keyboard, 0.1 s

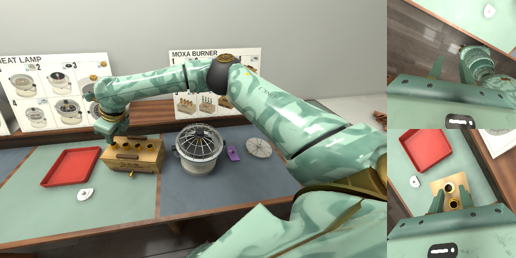R -296 358 322, -41 91 7, 18 0 98, 35. L -462 246 -26, -1 100 -1, 94 1 34, 38. Base. Head -32 45. Camera 505, 0 70 71, 100 0 0

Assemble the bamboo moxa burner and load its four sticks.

R> d18 r9 w10 q4 l2
